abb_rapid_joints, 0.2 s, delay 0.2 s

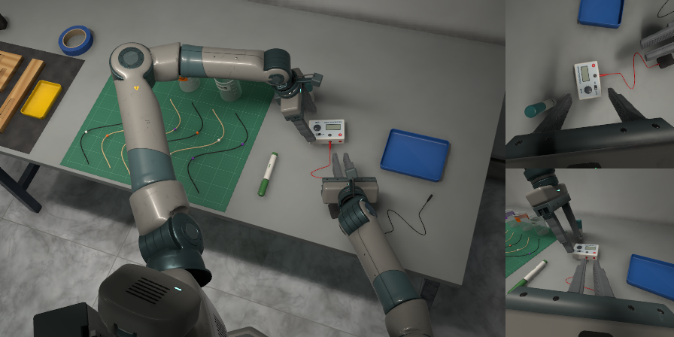R joints 83 -13 -99 82 -126 23 45, 497 455 92, 9 88 -47, 97 -19 -17, 17. L joints 28 102 -39 111 97 -61 -3, 456 603 66, 25 -8 -96, -28 -96 0, 88. Torso joints 605. Camera 308 -285 1451, -2 50 -87, 97 -21 -15
T_ROB_R: MoveAbsJ [83.3,-13.3,-99.2,82.5,-126.2,22.8,45.5], vmax, fine, tool0;
T_ROB_R: g_MoveTo 16.9;
T_ROB_L: MoveAbsJ [28.1,102.0,-39.0,110.7,97.2,-61.4,-3.3], vmax, fine, tool0;
T_ROB_L: g_MoveTo 88.1;
Set_torso [605.1];

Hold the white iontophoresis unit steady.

T_ROB_R: MoveAbsJ [75.0,-12.6,-95.9,81.6,-134.8,22.6,49.6], vmax, fine, tool0;
T_ROB_L: MoveAbsJ [28.2,102.0,-39.0,110.6,97.3,-61.4,-3.3], vmax, fine, tool0;
